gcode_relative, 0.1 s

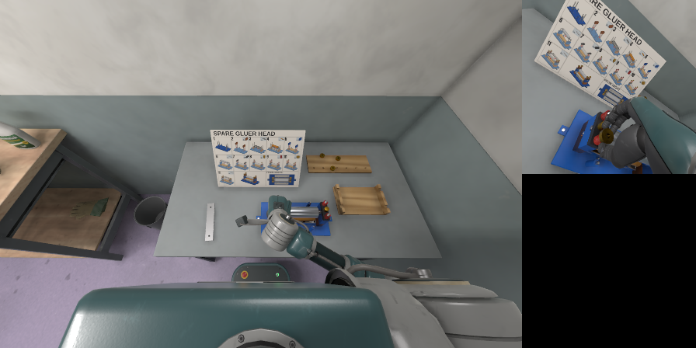R 319 -47 161, 0 0 -100, 99 -12 0, 20, tips 14 28 125, 23 65 125, 5 63 125, -10 43 56, -22 42 51. Base. Head 0 60. Camera 118 -3 796, 51 0 -86, 0 -100 0

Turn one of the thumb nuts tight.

G91 G1 X0.0 Y0.0 Z0.0 A0.0 B0.0 C0.0 S23.2
M100 (index) -0.1 1.2 -0.2
M100 (middle) -0.3 1.0 -0.4
